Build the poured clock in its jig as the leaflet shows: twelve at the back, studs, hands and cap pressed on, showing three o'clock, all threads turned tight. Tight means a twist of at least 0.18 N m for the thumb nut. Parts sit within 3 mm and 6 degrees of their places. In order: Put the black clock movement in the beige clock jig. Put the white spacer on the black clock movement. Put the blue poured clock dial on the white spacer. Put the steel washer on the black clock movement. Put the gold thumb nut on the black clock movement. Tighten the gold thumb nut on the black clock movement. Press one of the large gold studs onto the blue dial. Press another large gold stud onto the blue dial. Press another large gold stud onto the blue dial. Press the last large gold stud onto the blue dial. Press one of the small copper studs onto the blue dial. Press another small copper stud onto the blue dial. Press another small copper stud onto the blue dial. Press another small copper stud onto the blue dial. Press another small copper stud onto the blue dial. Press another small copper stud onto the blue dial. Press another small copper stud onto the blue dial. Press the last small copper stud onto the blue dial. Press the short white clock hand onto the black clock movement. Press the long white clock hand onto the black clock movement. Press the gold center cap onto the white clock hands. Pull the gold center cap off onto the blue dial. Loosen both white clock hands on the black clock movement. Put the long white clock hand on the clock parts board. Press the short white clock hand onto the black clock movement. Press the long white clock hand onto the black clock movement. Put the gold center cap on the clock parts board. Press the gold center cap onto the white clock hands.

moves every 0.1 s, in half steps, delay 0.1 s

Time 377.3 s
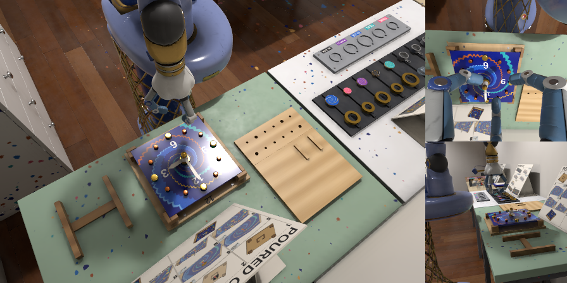C560 R479644351500600500600500509050t500467634i529516634m472516634e466521404

hold
hold
hold
hold
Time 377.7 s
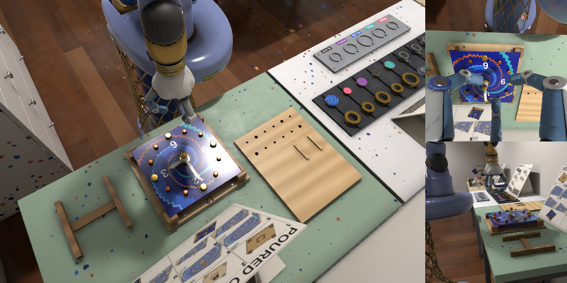C560 R479644351500600500600500509050t500467634i529516634m472516634e466521404

hold
hold
